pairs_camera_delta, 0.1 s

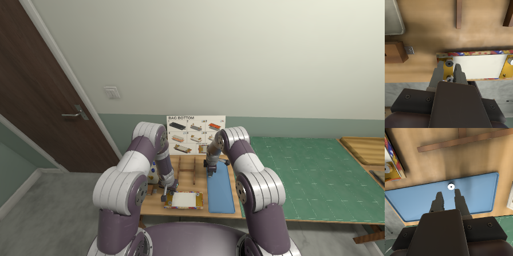R 111 279 888, 0 73 68, 2 -68 73, 27. L -126 364 806, 0 73 69, 97 18 -19, 25. Base. Camera 890, 0 -72 -69

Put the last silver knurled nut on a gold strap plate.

R: position x=+3 y=+8 z=+14 rotation rx=+0.5 ry=-1.2 rz=-1.2 | L: position x=+0 y=+0 z=+0 | base forward=+0 left=+0 turn_left=+0.0
